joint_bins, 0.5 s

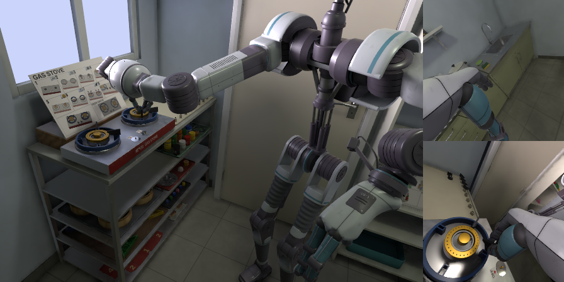R joints 82 0 88 80 -109 -105 110, 451 -666 158, -7 2 -100, -97 25 7, 1, tips 22 46 153, 31 67 155, 7 69 154. L joints 69 92 -64 131 61 -58 48, 520 422 292, 0 0 -100, -100 0 0, 119, tips 22 14 152, 30 -130 154, 6 -130 154. Torso joints 552. Base. Camera 956 575 755, -53 -68 -50, -81 58 7

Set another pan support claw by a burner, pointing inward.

133 128 141 125 122 138 134 0 128 128 128 128 128 128 128 128 128 128 128 128 128 128 128 128 255 128 128 128 128 128 128 128 128 128 128 128 128 128
